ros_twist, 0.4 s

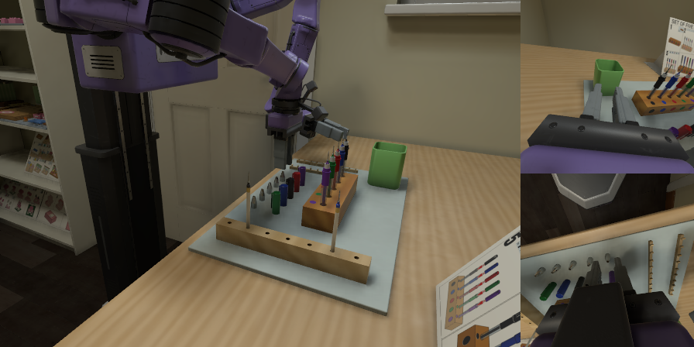R 387 22 60, -1 0 -100, 8 100 0, 27. L 494 165 109, 93 -29 -21, -30 -96 0, 23. Base. Camera 630 -701 333, -36 86 -37, 92 39 2

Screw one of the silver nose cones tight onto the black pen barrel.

right_twist: {linear: {x: -0.001, y: 0.001, z: -0.012}, angular: {x: 0.00, y: -0.01, z: 0.02}}
right_gripper: {position: 0.027}
left_twist: {linear: {x: 0.000, y: 0.000, z: 0.000}, angular: {x: 0.00, y: 0.00, z: 0.00}}
left_gripper: {position: 0.023}
cmd_vel: {linear: {x: 0.000, y: 0.000}, angular: {z: 0.000}}
